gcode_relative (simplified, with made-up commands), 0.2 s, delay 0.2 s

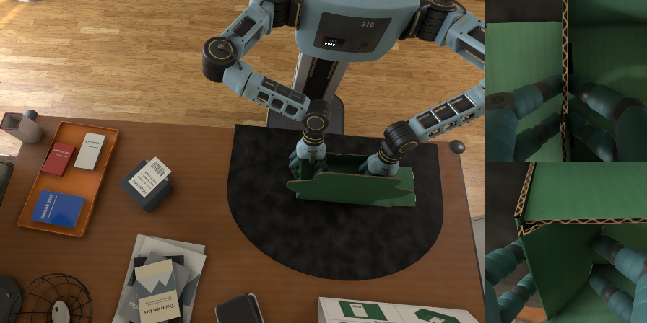R 512 -74 57, 41 6 -91, -6 100 4, 44, tips 19 -30 131, 19 30 131, -19 29 131, -19 -30 131. L 509 139 28, 27 0 -96, 0 -100 0, 0, tips 19 5 130, 19 -7 130, -19 -8 126, -19 6 127. Base. Camera 835 -219 980, -34 -6 -94, -13 99 -2

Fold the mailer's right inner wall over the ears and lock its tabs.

T1 G91 G1 X1.2 Y-3.0 Z-2.7 A0.2 B1.3 C0.1 S41.3
T1 M100 (middle) 0.0 -2.1 0.0
T1 M100 (ring) 0.0 -3.7 0.6
